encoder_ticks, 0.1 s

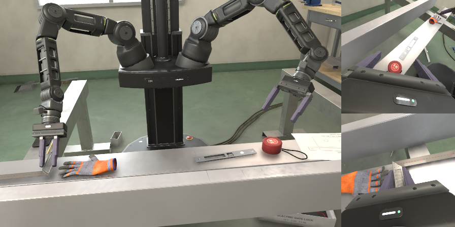R joints 63 48 27 102 -24 -11 145, 590 -462 656, 71 -1 -70, 1 -100 2, 30. L joints 34 39 -9 83 42 63 54, 560 379 777, 38 -63 -68, -85 -52 0, 110. Torso joints 454. Camera 1481 -96 1253, -90 7 -44, 10 99 -3
2762,2590,2352,3213,1770,1919,3695,30,2438,2487,1947,2995,2531,2760,2667,110,454

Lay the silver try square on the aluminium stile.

2759,2617,2343,3199,1766,1905,3687,0,2438,2487,1947,2994,2531,2760,2666,110,455
